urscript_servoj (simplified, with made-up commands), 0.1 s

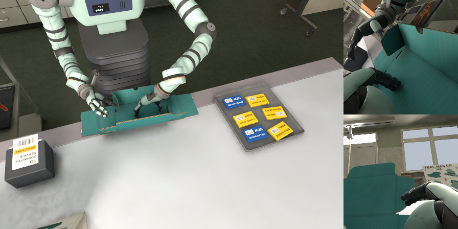R joints 1 4 -9 116 42 -21 22, 500 -108 849, 60 71 -37, 76 -36 53, 81, tips 12 -10 103, 18 89 104, 3 89 105. L joints 64 37 -54 83 108 -72 -31, 520 36 793, 7 -2 -100, 9 100 -2, 81, tips 13 9 102, 18 -89 104, 3 -90 105. Torso joints 194. Base. Camera 1071 -91 1541, -55 23 -81, 34 94 3
right: servoj([0.0252, 0.0626, -0.1517, 2.0248, 0.7348, -0.3635, 0.3779])
right: rq_move(0)
right: set_thumb([0.012, -0.010, 0.103])
right: set_index([0.018, 0.089, 0.104])
right: set_middle([0.003, 0.089, 0.105])
left: servoj([1.1179, 0.6440, -0.9502, 1.4559, 1.8937, -1.2551, -0.5378])
left: rq_move(0)
left: set_thumb([0.013, 0.009, 0.102])
left: set_index([0.018, -0.089, 0.104])
left: set_middle([0.003, -0.090, 0.105])
set_torso([0.194])
set_base([0.000, 0.000, 0.0000])

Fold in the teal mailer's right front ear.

right: servoj([0.0068, -0.0103, -0.1937, 2.0096, 0.6730, -0.3433, 0.3439])
right: rq_move(2)
right: set_thumb([0.013, -0.010, 0.103])
left: servoj([1.1135, 0.6352, -0.9559, 1.4405, 1.8892, -1.2546, -0.5457])
left: set_thumb([0.013, 0.006, 0.103])
left: set_index([0.017, -0.090, 0.104])
left: set_middle([0.004, -0.089, 0.106])
set_base([0.000, 0.000, 0.0003])
